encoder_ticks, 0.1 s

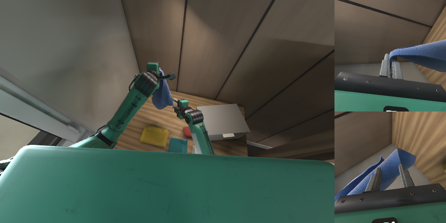R joints -2 0 -22 115 10 -52 94, 557 -23 1108, 75 45 -48, -53 -1 -85, 39. L joints 29 12 -37 125 -9 -84 -52, 618 78 1315, 91 -10 -40, -41 -2 -91, 3. Torso joints 926. Base. Head 3 58. Camera 124 4 1702, 53 3 -85, 5 -100 0
2021,2049,1803,3356,2162,1455,3116,39,2374,2190,1630,3465,1950,1096,1455,3,926,0,0,2048,2082,2707

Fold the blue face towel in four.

1995,2068,1782,3386,2100,1473,3082,39,2375,2190,1630,3462,1951,1097,1454,5,926,0,0,2048,2080,2707
